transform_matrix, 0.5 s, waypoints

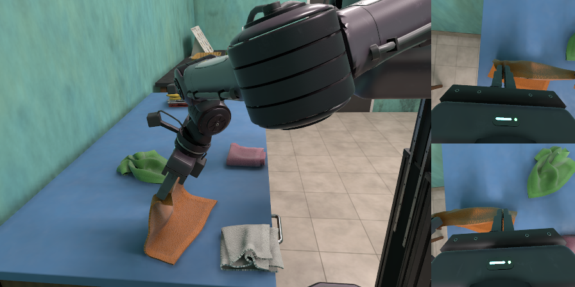R 523 -24 928, 52 -1 -86, -1 -100 0, 2. L 518 147 915, 52 0 -85, -1 -100 -1, 5. Base. Camera 324 715 1285, 12 -91 -41, -99 -12 -4
right matrix: 0.855 -0.005 0.518 0.523 -0.003 -1.000 -0.006 -0.024 0.518 0.003 -0.855 0.928; gripper: 0.002
left matrix: 0.853 -0.008 0.522 0.518 -0.010 -1.000 0.001 0.147 0.522 -0.005 -0.853 0.915; gripper: 0.005
base: 0.000 0.000 0.000

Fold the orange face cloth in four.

right matrix: 0.876 -0.007 0.482 0.541 -0.007 -1.000 -0.002 -0.024 0.482 -0.002 -0.876 0.897; gripper: 0.000
left matrix: 0.875 -0.008 0.484 0.533 -0.008 -1.000 -0.002 0.147 0.484 -0.002 -0.875 0.889; gripper: 0.006
